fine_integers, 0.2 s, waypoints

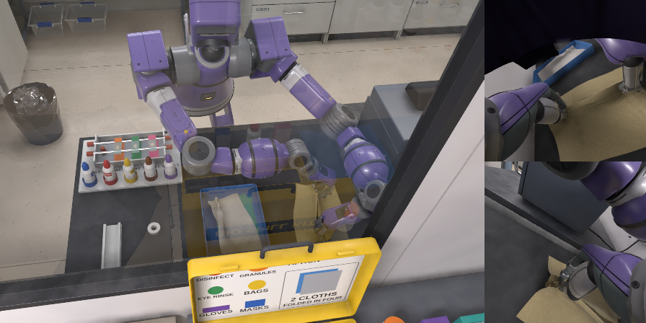R 427 286 31, 0 0 -100, 28 96 0, 0, tips 16 41 122, 24 51 126, 4 50 125, -12 47 122. L 579 254 30, 0 0 -100, 15 99 0, 0, tips 17 -64 118, 21 -75 125, 4 -68 124, -13 -69 122. Base. Camera 1152 -252 1169, -61 22 -76, 28 96 5
42707,28554,3127,-4445,-31072,-32,0,1591,4072,12223,2374,5120,12587,410,4960,12522,-1243,4687,12198,57900,25355,3010,2318,31304,58,0,1705,-6354,11813,2082,-7479,12547,354,-6791,12390,-1263,-6879,12188,0,0,0

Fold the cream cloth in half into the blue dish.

42715,27538,4662,-4233,-31102,-32,0,1798,6247,11229,1890,3371,11771,484,4057,12034,-1242,4730,12195,57923,24955,4472,2315,31313,54,0,1839,-7395,11201,2043,-5937,12235,389,-6522,12310,-1263,-6876,12192,-19,13,0
